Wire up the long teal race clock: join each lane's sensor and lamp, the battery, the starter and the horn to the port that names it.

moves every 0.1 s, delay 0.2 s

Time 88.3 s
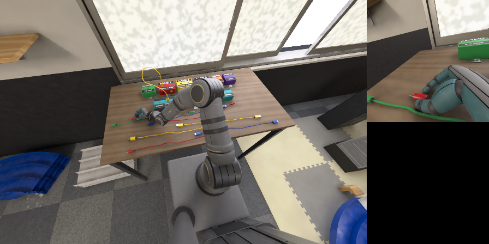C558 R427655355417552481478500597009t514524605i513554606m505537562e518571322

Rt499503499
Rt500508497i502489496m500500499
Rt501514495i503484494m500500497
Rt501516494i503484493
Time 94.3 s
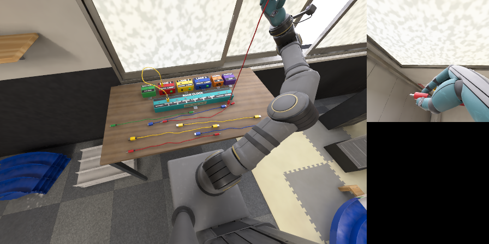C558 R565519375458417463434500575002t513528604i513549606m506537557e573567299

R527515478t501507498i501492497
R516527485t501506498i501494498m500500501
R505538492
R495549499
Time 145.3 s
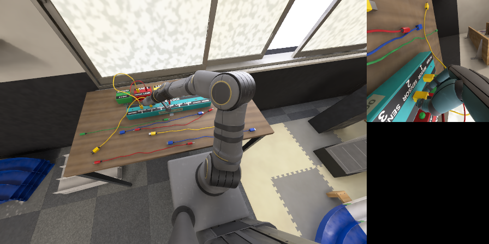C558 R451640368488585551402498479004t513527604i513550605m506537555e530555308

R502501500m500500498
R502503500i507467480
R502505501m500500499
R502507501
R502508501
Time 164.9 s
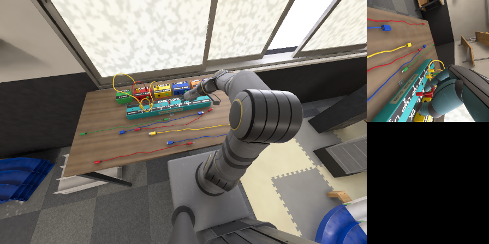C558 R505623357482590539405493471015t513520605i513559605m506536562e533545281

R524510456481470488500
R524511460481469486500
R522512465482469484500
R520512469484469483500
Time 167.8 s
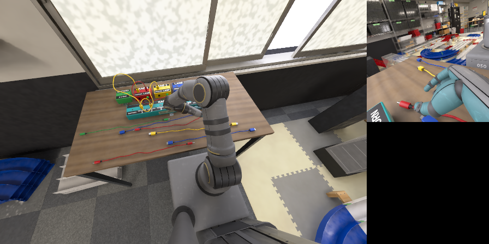C558 R531646360568553551560500420015t513520605i513559605m506536562e520566319

R522516516500504500500t500498500
R521517515500503500500
R518516513500502500500
R513513509
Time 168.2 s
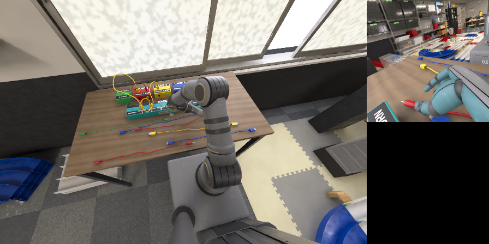C558 R536649364570553548557500418013t513522605i513558605m505536562e521570322

R509510506500501501500
R505506503
hold
hold
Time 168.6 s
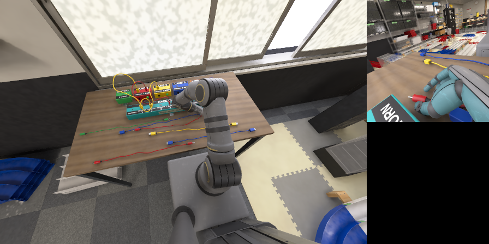C558 R541654368571553547555500417014t513521604i513558605m505536562e522573325

Rt499502500i500499500
Rt499505500i500496500
R500501500500500500500
Rt499505500
Rt499504500i500496500
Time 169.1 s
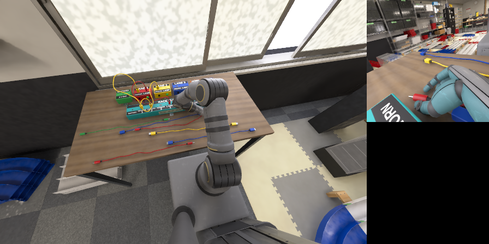C558 R542655368571553547555500417011t514523604i513557605m505536562e523574325

Rt499504500i500495500
Rt499505500
R500501501t499505500i500494500
Rt499505500i500494500
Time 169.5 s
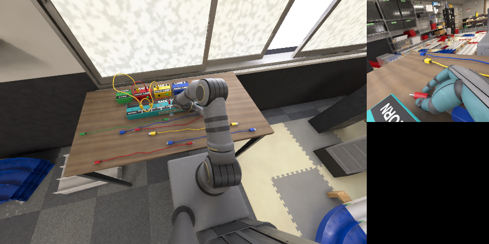C558 R542655368571553547555500417005t514527605i514553606m505536562e523574325

Rt499503499i500496499
Rt499510497i501489497m501500499
Rt500515495i502484494m501500497
R500499501t500517494i502483493
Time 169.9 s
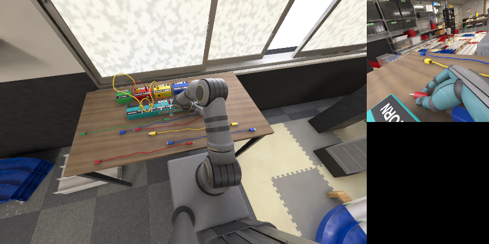C558 R542655368571553547555500417002t514529605i514551606m505536562e523574325

R500489500m500500497
R500478500m500500497
R500467500t501514495i503486495
R500465500t501510497i502490497m500500497
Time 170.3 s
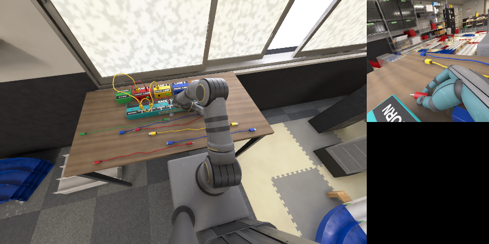C558 R542653368571553547555500417000t513530605i513550606m506537559e523573324

R500475500t500508498i501492498
R501487500m500500497
Ri501491497m500501498
Rt501509497
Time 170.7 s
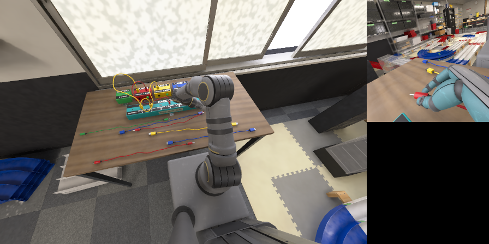C558 R541643368570553547555500417002t513530605i513551606m506537556e524567320

hold
hold
hold
hold
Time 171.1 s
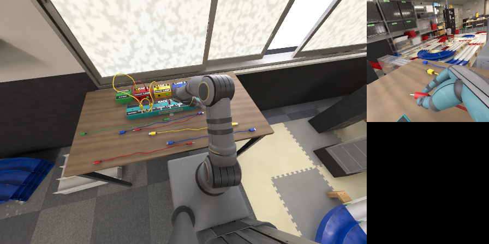C558 R542642368571553547555500417002t513530605i513550606m506538554e524566319

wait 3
R497492501497504505500
R493484502493508511500
R489475503490514518500e514494497
R486472504488518523500
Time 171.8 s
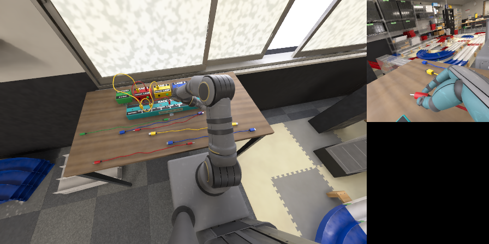C558 R541641368570556544553500415002t513530605i513550606m506538554e524566319

R485473504488520527500i502490497
R485478504489521528500t501511497i502489497
R485484503491521529500t501512496i502487496m500500499
R486490503493521529500t502514495i502486495
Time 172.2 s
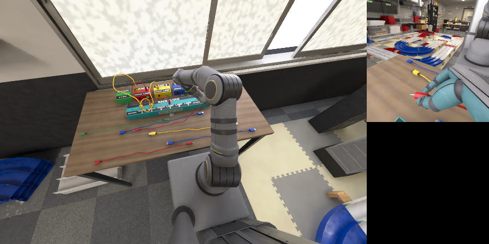C558 R536633368559578522535500406002t513530605i513550606m506538554e529565319

R485494503495522529500t502515495i502485494
R485496502497522529500t502516494i503483493
R484497502499523528500
R484498501501524528500i502484494
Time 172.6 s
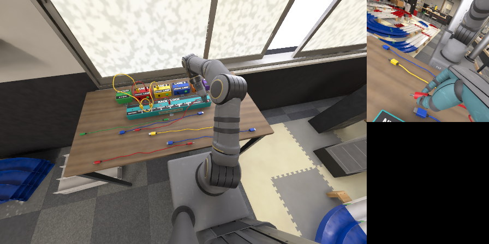C558 R530630368532595503510500401001t513530605i513550606m506538553e533568321

R483499501503525526500
R482499501504525526500
R481499500506526524500
R480499499507528522500
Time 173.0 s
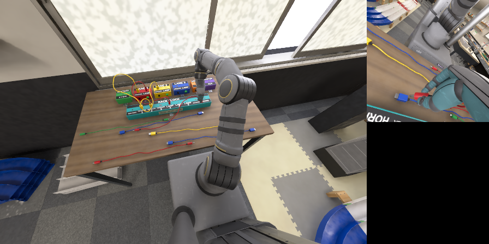C558 R523630369501600500482501402001t512530605i514550606m506538553e540568321

R478499498509530520500
R476499498509531518500
R475499498510532515500
R473499498510533512500
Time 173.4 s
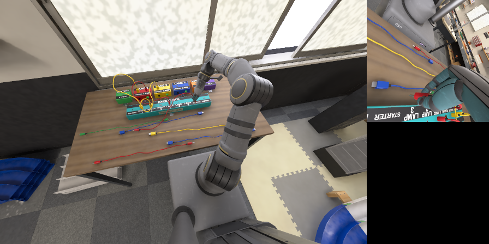C558 R515629369478597513452500413001t513530605i514550606m506538553e547563315

R472499498509534509500
R470500498508534507500t504516494
R471500499507534505500
R472502500506532503500
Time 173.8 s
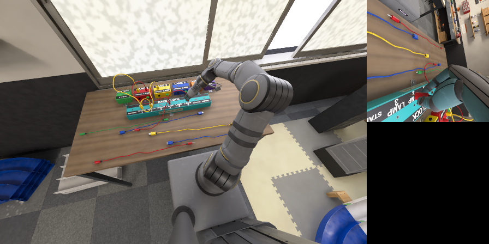C558 R505629369473590533422500437001t513530605i514550606m506538553e548555303

R476505503504528502500
R480508506503522501500
R485512511501515500500
R489514515501509500500
